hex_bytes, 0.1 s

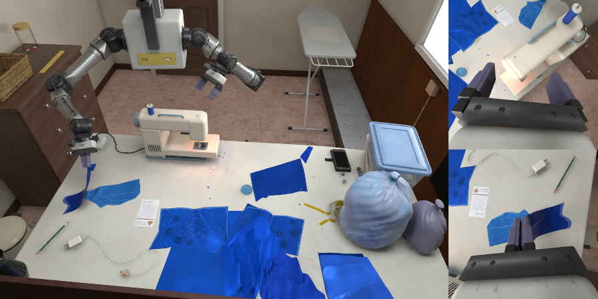R -618 982 940, 15 71 -69, -98 0 -21, 2. L -93 794 1234, -58 68 -45, -61 1 79, 94. Base. Camera 1186, 0 69 73, 100 1 0

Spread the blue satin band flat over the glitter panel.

79272D8A68077F27F1FFF800800800800800800000800800800
